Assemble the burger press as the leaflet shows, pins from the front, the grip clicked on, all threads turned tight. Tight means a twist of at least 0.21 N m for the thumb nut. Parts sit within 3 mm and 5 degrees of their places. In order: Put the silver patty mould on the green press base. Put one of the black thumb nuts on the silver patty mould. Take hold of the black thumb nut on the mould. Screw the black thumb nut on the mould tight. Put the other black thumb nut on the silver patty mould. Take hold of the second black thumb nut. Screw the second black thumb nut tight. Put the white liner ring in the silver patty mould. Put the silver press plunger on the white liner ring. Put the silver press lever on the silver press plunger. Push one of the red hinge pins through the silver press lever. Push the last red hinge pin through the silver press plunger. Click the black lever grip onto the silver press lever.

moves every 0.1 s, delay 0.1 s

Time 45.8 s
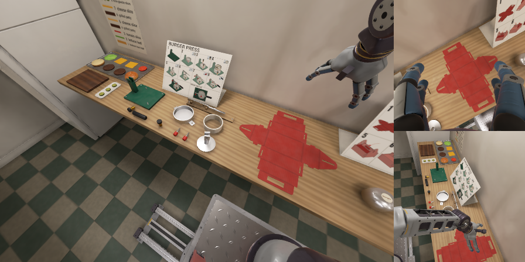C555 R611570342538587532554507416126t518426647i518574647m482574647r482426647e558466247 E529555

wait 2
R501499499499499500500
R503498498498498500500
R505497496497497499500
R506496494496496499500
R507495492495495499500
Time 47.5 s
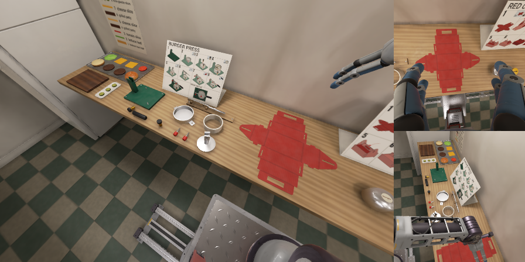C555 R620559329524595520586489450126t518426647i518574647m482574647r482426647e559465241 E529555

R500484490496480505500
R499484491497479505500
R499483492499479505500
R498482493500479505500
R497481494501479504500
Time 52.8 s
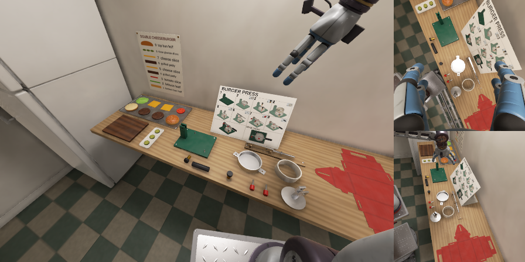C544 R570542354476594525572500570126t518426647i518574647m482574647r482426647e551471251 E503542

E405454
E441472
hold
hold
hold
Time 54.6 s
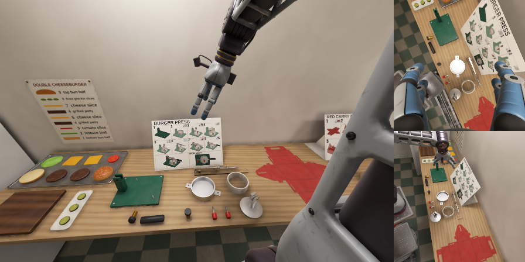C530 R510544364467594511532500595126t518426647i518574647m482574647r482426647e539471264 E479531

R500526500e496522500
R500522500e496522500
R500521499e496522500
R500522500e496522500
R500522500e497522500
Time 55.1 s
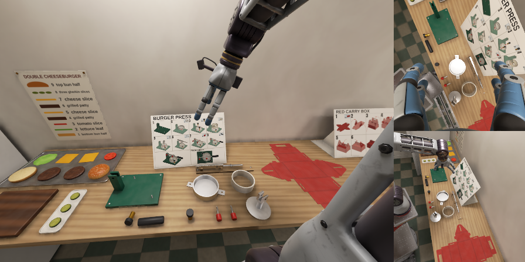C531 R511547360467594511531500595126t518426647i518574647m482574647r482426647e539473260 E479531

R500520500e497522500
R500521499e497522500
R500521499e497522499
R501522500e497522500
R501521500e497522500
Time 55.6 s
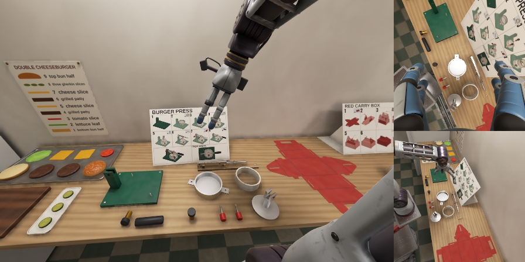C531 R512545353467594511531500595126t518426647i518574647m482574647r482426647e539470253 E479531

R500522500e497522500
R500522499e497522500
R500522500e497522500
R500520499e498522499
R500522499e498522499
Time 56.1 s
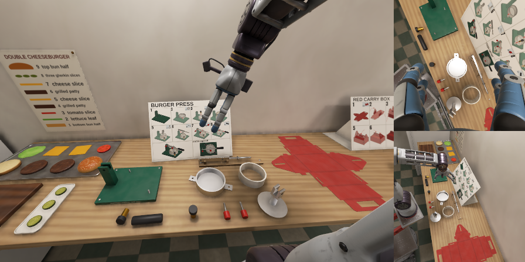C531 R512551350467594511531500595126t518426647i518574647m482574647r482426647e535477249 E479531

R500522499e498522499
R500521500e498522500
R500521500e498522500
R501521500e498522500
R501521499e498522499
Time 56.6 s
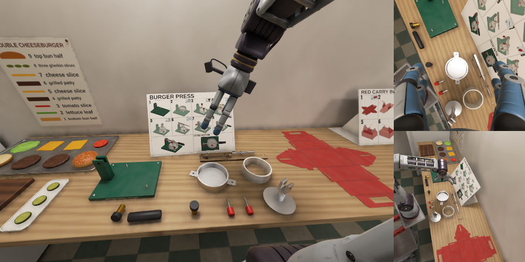C530 R517546349467594511532500595126t518426647i518574647m482574647r482426647e539472249 E479531

R500521499e498522499
R500522499e499522500
R500523500e499522500
R500522500e499522500
R500521500e499522500
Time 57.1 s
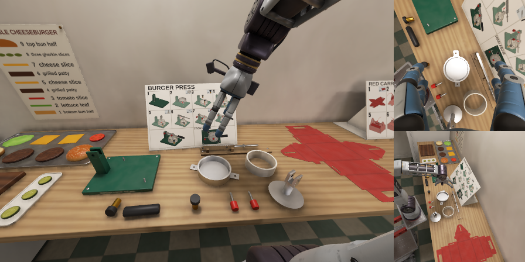C531 R517545347468594511532500595126t518426647i518574647m482574647r482426647e537471246 E479531

R500520499e499522499
R500521500e499522499
R500521500e499522500
R500522500e500522500
R500521499e500522499
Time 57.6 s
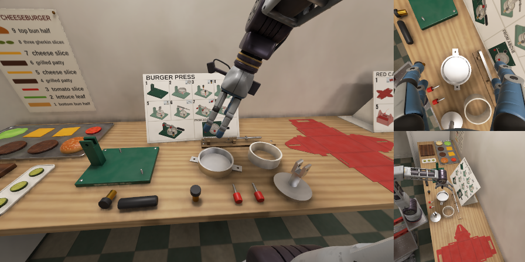C531 R519547345467594511531500595126t518426647i518574647m482574647r482426647e540474244 E479531

R500522500e500522499
R500521500e500522500
R500520500e500522500
R500516500e500522499
R500512500e500517499
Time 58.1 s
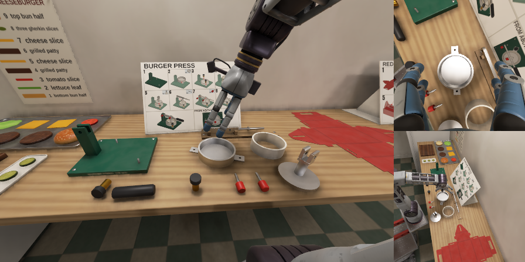C531 R517546345467594511531500595126t518426647i518574647m482574647r482426647e538473245 E479531

R500508500e500510500
R500505500e500504500
hold
hold
hold
R500506498
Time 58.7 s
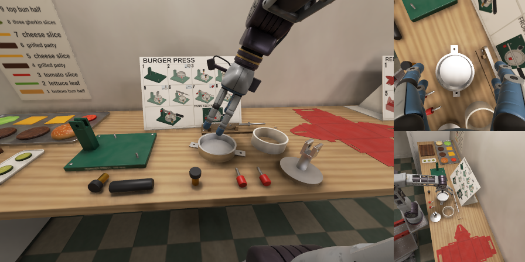C531 R515545345467594511532500595126t518426647i518574647m482574647r482426647e536474244 E479531

R501512496500499500500
R501520493
R501526492500498500500
R500524492
R500517494
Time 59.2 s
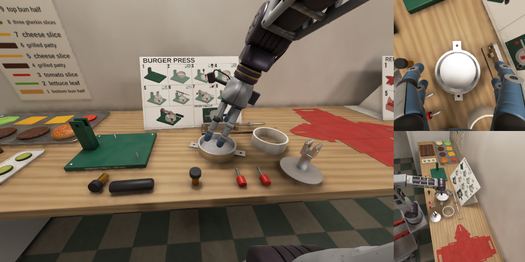C531 R516554342467594510529500596126t518426647i518574647m482574647r482426647e536475243 E479531

R500508497
hold
hold
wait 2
R500508500
R501516501500499499500
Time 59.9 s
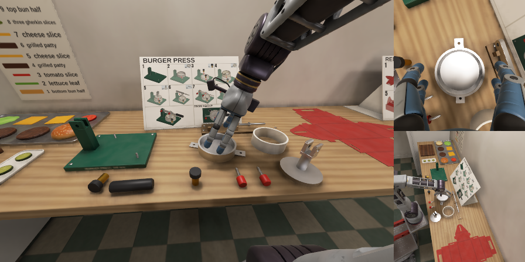C531 R516557340467594510529500596126t518426647i518574647m482574647r482426647e536475242 E479531

R500522501
R500523500
R500518500
R500511500
R500505500
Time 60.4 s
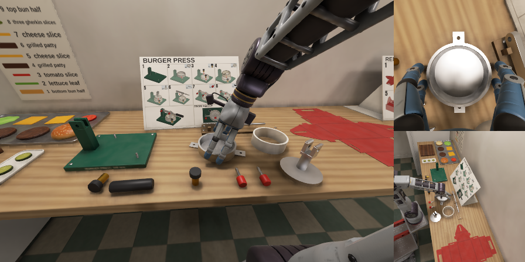C531 R516567341468594510529500596126t518426647i518574647m482574647r482426647e536474246 E479531

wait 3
Rt500503500i500497500m500497500r500503500
Rt500507500i500493500m500493500r500507500
Rt500510500i500491500m500491500r500509500
Rt500510500i500490500m500490500r500510500
Rt500505501i500491502m500491502r500509502
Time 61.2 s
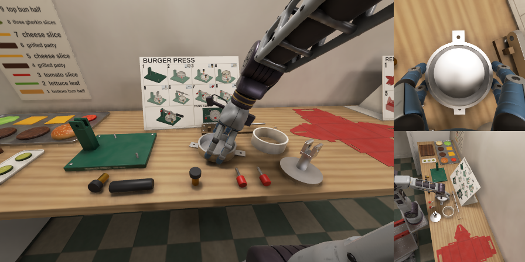C531 R516568341468594510529500596116t518434647i518566647m482566647r482434647e536474246 E479531

Rt500515504i500474504m500474504r500526504
Rt500527504i500457502m500457502r500543502
Rt500530502i500455500m500455500r500546500
Rt500529502
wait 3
R500500500
R500498500
R500494500
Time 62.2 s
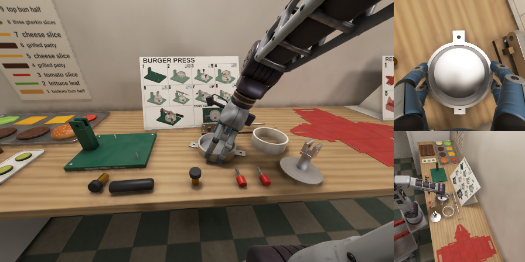C531 R516568341468594510528500596111t519436648i518563648m482563648r482436648e536474246 E479531

R500487500
R500480500
R500475500
R500476500
R500482500
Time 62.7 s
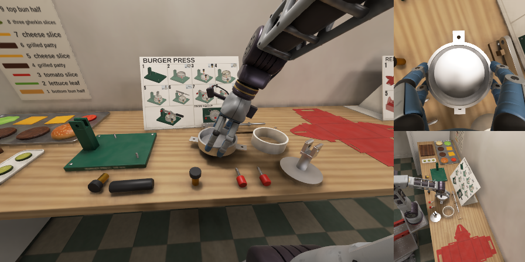C531 R516560341468594510529500596111t519436648i518563648m482563648r482436648e536475243 E479531

R500490500
hold
hold
hold
R493499500499501500500
R483499499499503499500
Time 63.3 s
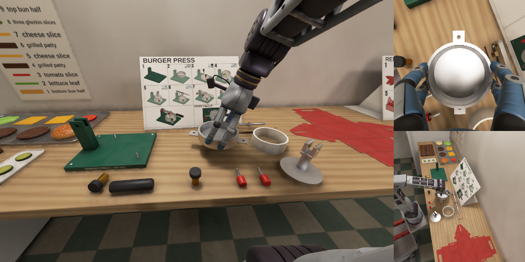C531 R516555341468594510529500596111t519436648i518563648m482563648r482436648e536475242 E479531

R470499499498505497500
R459498499498507497500
R451498500498509497500
R448497499499509497500
R447498499500509498500
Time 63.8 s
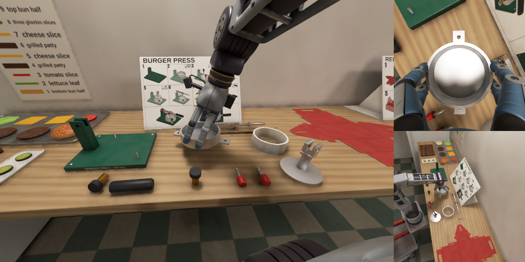C531 R499555340473596510538501592111t519436648i518563648m482563648r482436648e541474245 E479531

R448498499501509499500
R448498498501509500500
R448498498501509501500
R448498499502509502500
R448498499502508503500
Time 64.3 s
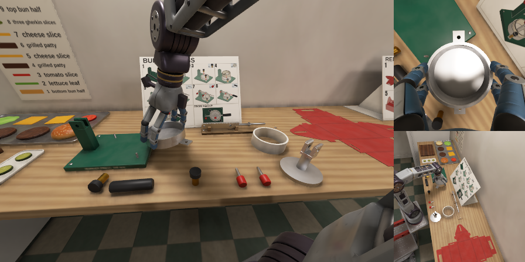C531 R472555340478597514553499585111t519436648i518563648m482563648r482436648e540473256 E479531

R448498499502508504500
R450499499502507504500
R458502499502506504500
R468505499501505504500
R482506500
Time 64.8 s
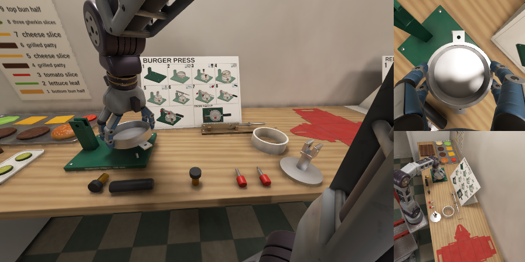C531 R446555340476595521564499577111t519436648i518563648m482563648r482436648e530473266 E479531

R492505500
R498502500
hold
hold
hold
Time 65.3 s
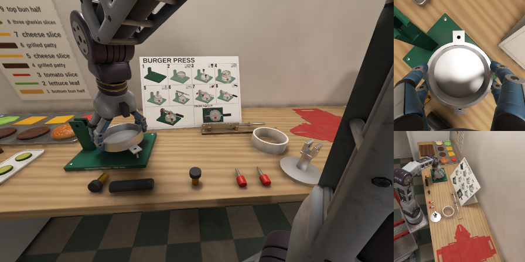C531 R440557340474594522566500575111t519436648i518563648m482563648r482436648e527474268 E479531

hold
hold
R501499500
Rt499528502i501455500m501455500r501546500
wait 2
R500501500
R500504500501500500500
R500507500
R500509499
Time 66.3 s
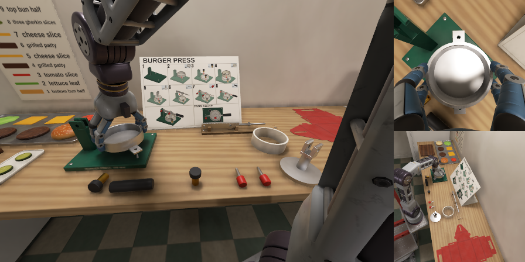C531 R441558340475594522566500575111t519436648i518563648m482563648r482436648e527474268 E479531

R500511500
R500512500
R500510500
R500506499
R500502500
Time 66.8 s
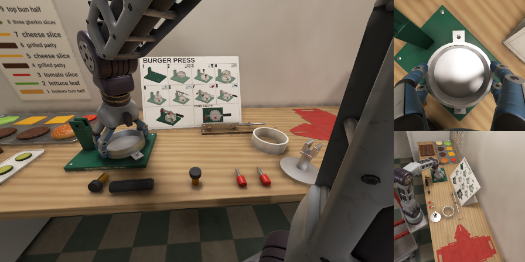C531 R441563340475594523566500575111t518436648i518563648m482563648r482436648e526474269 E479531

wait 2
R500501500t500514502i501477503m501477503r501524503
Rt500501500i500500501m500500501r500500501
Rt500499500i500501500m500501500r500499500
hold
Rt500500501m500500501r500500501
Rt500500501i500500501m500500501r500500501
Rt500496500i500504500m500504500r500496500
Rt500493499i500508500m500506499r500494499
Ri500506499m500506499
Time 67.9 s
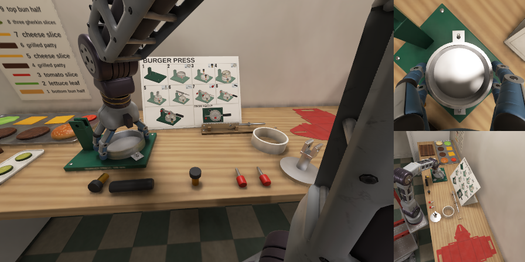C531 R441564340474594523566500575122t519431648i518568648m482568648r482431648e526474269 E479531

Rt500498499
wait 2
R500494500
R501488499
R505483497499498499500
R509483495498496498500
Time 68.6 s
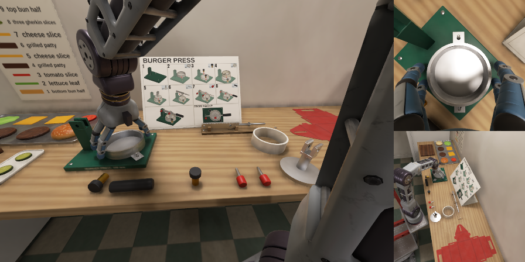C531 R441562340474594523566500575126t519427647i518573647m482573647r482427647e527474268 E479531

R514487492498493497500
R518493490498491497500
R520496489497491497500
R520497488497490497500t500502500i500499500r500501500
R520498488497490498500t500505500i500496500m500496500r500504500
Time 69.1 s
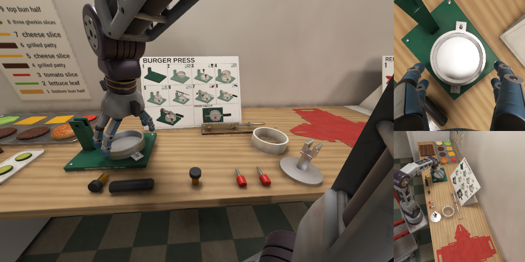C531 R448556335476596516556500583126t519427647i518573647m482573647r482427647e532473264 E479531

R520498488497490499500t500508500i500493500m500492500r500507500
R520498488497489499500t500510499i500491499m500490499r500509499
R520497488497489499500t500509500i500490499m500490499r500510499
R520497489497489500500t500507500i500490499m500491499r500510499
R521498489497489501500t500505500i500490500m500490500r500510500
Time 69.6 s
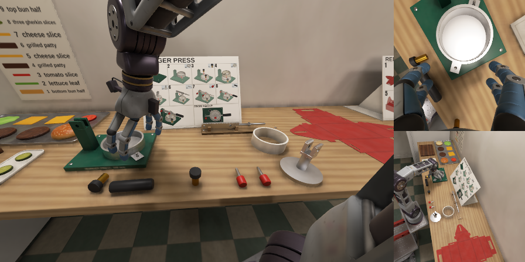C531 R459555328476597507539503592107t519439646i518562647m482561647r482438647e539473258 E479531

R521498488497489502500t500505500i500489500m500490500r500510500
R521498488497489503500t500506500i500489500m500489500r500511500
R520497488498489503500t500507500i500489500m500489500r500511500
R520497488498488503500t500508500i500489500m500489500r500512500
R520498488499488504500t500508500i500488500m500488500r500512500
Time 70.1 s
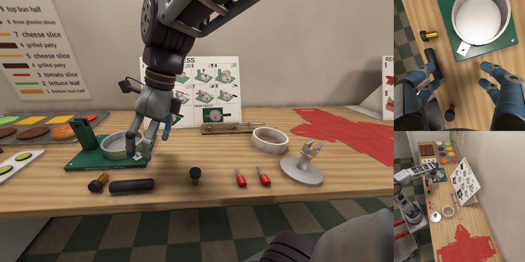C531 R470553322471596497520509598081t519449647i518546646m482546647r482454646e544474250 E479531

R521498489499489505500t500508500i500488500m500488500r500512500
R521498488500489505500t500508500i500494500m500490500r500505500
R520498488500488506500t500509500i500495500m500495500r500505500
R520498488501488507500t500509500i500496500m500497500r500504500
R521498489501489507500t500501500i500499500r500501500
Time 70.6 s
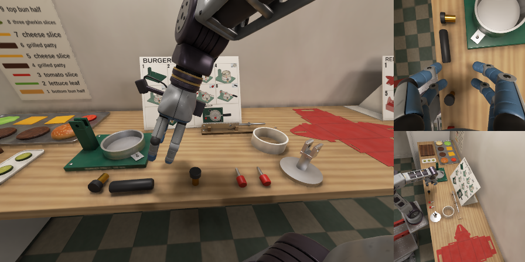C531 R480552315464593490498510599055t519462647i518532647m482531647r482467647e548476240 E479531

R521498488501489507500t500507499i500488498m500487498r500512498
R521498488502489507500t500502500i500499500m500499500r500501500
R520498488503489507500t500505500
R518498489503490507500r500496501
R514499492502492506500
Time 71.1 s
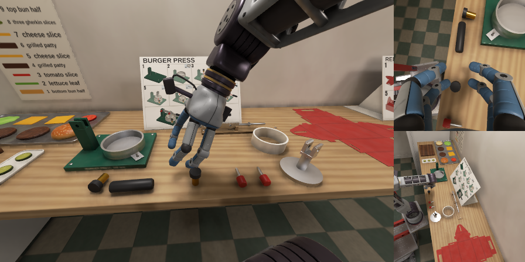C531 R491551309454587485477504597042t519469647i518527646m482526646r482473646e546478229 E479531

R509499495502495504500
hold
R501500499500499500500
hold
hold
